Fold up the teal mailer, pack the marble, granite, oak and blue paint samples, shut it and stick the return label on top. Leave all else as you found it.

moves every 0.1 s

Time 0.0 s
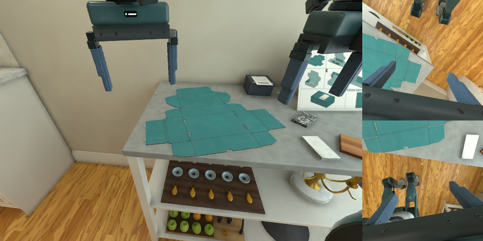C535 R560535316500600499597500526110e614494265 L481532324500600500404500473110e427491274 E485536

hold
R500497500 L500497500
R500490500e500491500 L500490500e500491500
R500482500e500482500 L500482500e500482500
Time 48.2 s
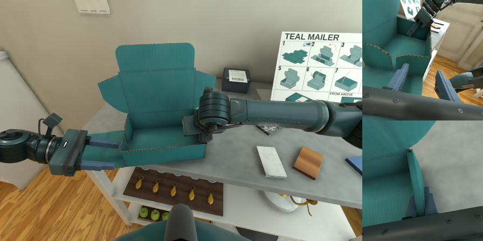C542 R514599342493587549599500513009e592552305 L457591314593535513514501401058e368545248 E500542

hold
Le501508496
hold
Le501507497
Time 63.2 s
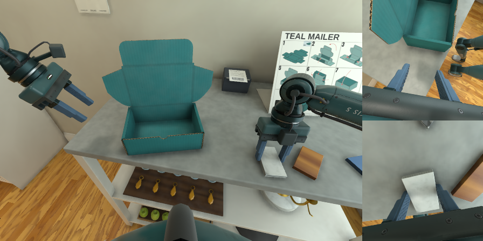C542 R566601319498598479600500491055e622550279 L435571338547587514511510401056e377557270 E500542

R500500500500500500490
R499492500500500500490
R498478500500501500490e500489502
R487466502501508500500
R471462505502519499500
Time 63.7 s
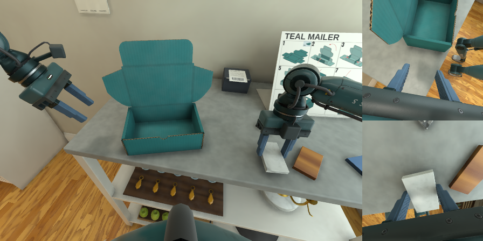C542 R564594319498598480599500486055e622547281 L435572338547587514511510401056e377557270 E500542

R456466508502527499500
R449470511502530499500
R446476514502530500500
R445479516502531500500
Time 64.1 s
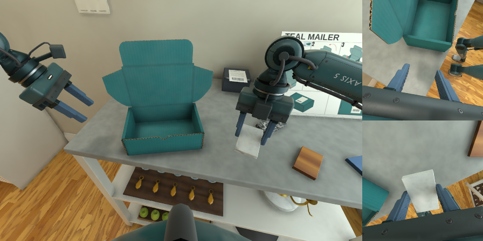C542 R545581323493599485586499448055e611543293 L435572338547587514511510401056e377557270 E500542

R444483517501531501500e465489529
R444486517501531502500e463489526
R444490518501530502500e460491524
R444493520500530502500e457491522
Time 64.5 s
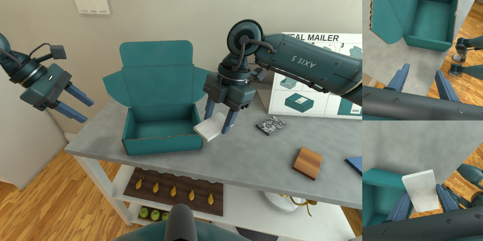C542 R522576330486599490556500417055e595540304 L435572338547587514511510401056e377558270 E500542

R443496521500530502500
R444499521500530503500
R445503521500524503500
R445507522500515502500
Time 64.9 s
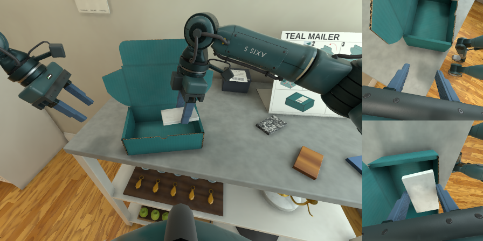C542 R498574338481598496519500402055e576536311 L435571338547587514511510401056e377557271 E500542

R457508518500506501500
R479505510
hold
hold
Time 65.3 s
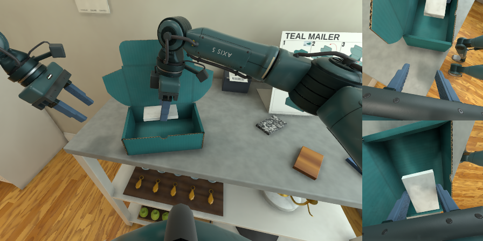C542 R487577343480598497513499401055e564536313 L435571338547587514511510401056e377557271 E500542

R501500500
hold
R500502500
R501515500500501500500
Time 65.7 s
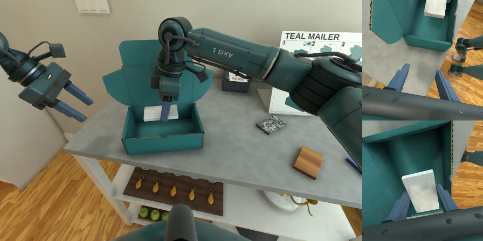C542 R487577343480598497513500401055e565537313 L435571338547587514511510401056e377557271 E500542

R502529500
R503537499500501500500
R502536499
R501531499
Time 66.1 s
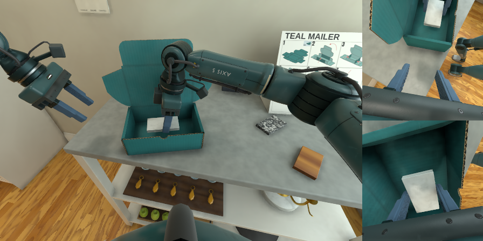C542 R488590342480598497512500401055e567544313 L435571337547587514511510401056e377557270 E500542

R501527500500501500500
R501521500
R501516500
R500509500
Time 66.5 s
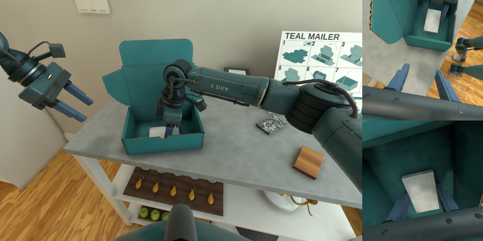C542 R488600342480598497511499401055e567548312 L435571337547587514511510401056e377557270 E500542

hold
hold
R500501500
R500501500500500500525
hold
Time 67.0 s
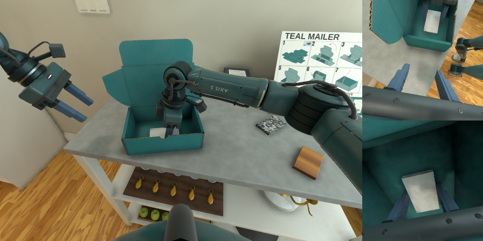C542 R488600342480598497511499401055e567549312 L435571338547587514511510401056e377557271 E500542

hold
hold
hold
hold
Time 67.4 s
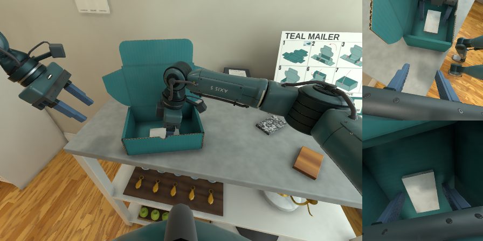C542 R488601342480598497511499401080e567549312 L435571338547587514511510401056e377557271 E500542

R500497500
R500478500
R500457500
R503447499
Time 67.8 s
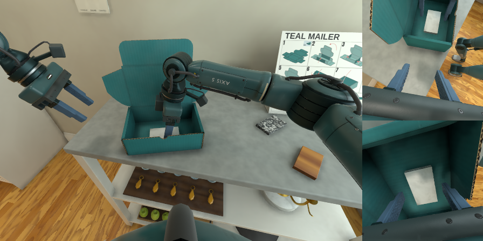C542 R488592342480598497511499401080e567544313 L435571338547587514511510401056e377557270 E500542

R509451497500499500500
R528465495500496500500
R547482493500494500500
R559494496500493500500
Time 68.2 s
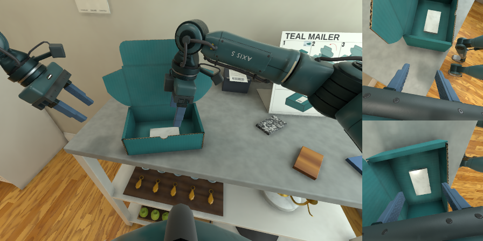C542 R499577341480598497516500401080e577538311 L435571338548587514511510401056e378557271 E500542

R560500499499493500500
R560504503499493499500
R560506506499493499500
R559509508500493499500
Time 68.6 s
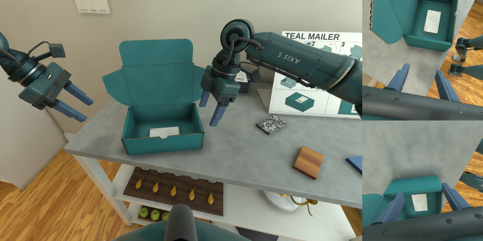C542 R523578342480598495526500403080e595540304 L435571338548587514511510401056e377557270 E500542

R559510510500493499500
R558511512500493500500
R558511513499493500500
R557511514499493499500
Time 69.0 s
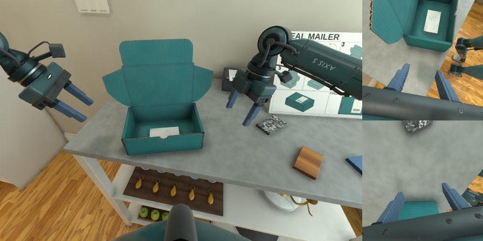C542 R547582347481598492535500406080e607543296 L435571338547587514511510401056e377557270 E500542

R557510514500493499500
R557509514500493499500
R557507515500493500500
R557504516500493500500
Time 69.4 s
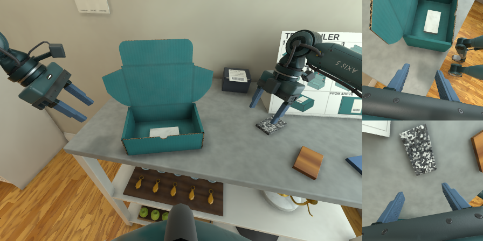C542 R570586353482598490545500410080e613544291 L435571338547587514511510401056e377557271 E500542

R555502514500494500500
R534500508
R512500503500498499500
hold
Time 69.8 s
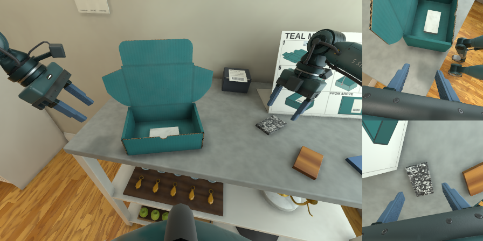C542 R586586357482598489550500413080e613543291 L435571338547587514511510401056e377557271 E500542

hold
hold
hold
R496511499500503500500e502501498
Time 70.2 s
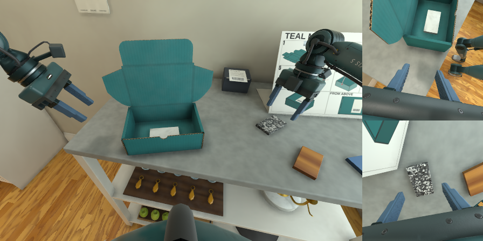C542 R585586357483598489550499413080e613543291 L435571338547587514511510401056e377557271 E500542

R493523497500506500500
R493529495500505500500
R494527496
R496522498
